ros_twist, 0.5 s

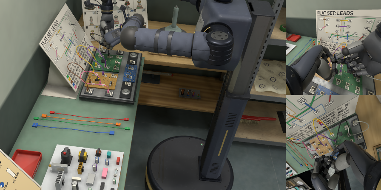R 545 -184 984, -31 81 -50, 26 -44 -86, 12, tips 15 28 124, 15 65 126, 6 44 74, -10 40 66, -21 39 60. L 540 -171 969, 27 -42 -87, -81 -59 3, 5, tips 18 -33 106, 18 -59 108, 7 -45 63, -10 -43 56, -22 -42 51. Base. Camera 308 1279 1899, 1 -76 -65, -99 -8 7

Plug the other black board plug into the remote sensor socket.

right_twist: {linear: {x: 0.000, y: 0.002, z: -0.004}, angular: {x: 0.04, y: 0.02, z: 0.00}}
right_gripper: {position: 0.003}
right_thumb: {thumb_x: 0.000, thumb_y: 0.013, thumb_z: 0.001}
right_index: {index_x: 0.003, index_y: -0.017, index_z: 0.001}
right_middle: {middle_x: 0.000, middle_y: 0.000, middle_z: 0.000}
right_ring: {ring_x: 0.000, ring_y: 0.000, ring_z: 0.000}
right_little: {little_x: 0.000, little_y: 0.000, little_z: 0.000}
left_twist: {linear: {x: 0.000, y: 0.000, z: 0.000}, angular: {x: 0.00, y: 0.00, z: 0.00}}
left_gripper: {position: 0.000}
left_thumb: {thumb_x: 0.000, thumb_y: 0.000, thumb_z: 0.000}
left_index: {index_x: 0.000, index_y: 0.000, index_z: 0.000}
left_middle: {middle_x: 0.000, middle_y: 0.000, middle_z: 0.000}
left_ring: {ring_x: 0.000, ring_y: 0.000, ring_z: 0.000}
left_little: {little_x: 0.000, little_y: 0.000, little_z: 0.000}
cmd_vel: {linear: {x: 0.000, y: 0.000}, angular: {z: 0.000}}
